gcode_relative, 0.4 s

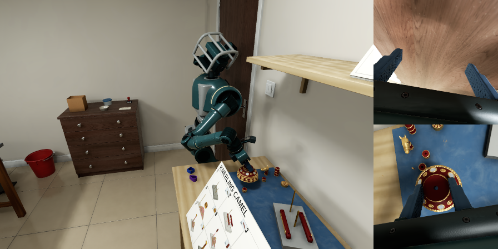R 44 -536 141, 53 -2 -85, -3 -100 0, 43. L 214 455 408, 82 16 -55, 17 -98 -3, 110. Base. Camera -394 -1270 733, 17 89 -41, 98 -20 -3

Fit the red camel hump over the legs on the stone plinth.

T1 G91 G1 X20.0 Y-82.1 Z62.3 A0.1 B-0.1 C-12.0 S33.6
